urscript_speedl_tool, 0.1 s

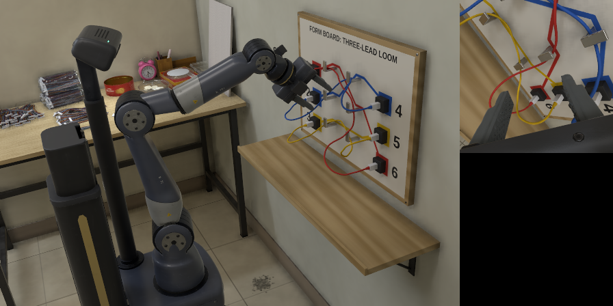R 191 517 1304, 69 66 31, 69 -72 -2, 60. Base. Camera 844, -4 45 89, 100 9 0

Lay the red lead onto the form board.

speedl(in_tool([-0.102, -0.036, -0.101, 0.57, -0.16, -0.32]), a=5)
rq_move(117)
set_base([0.000, 0.000, 0.00])
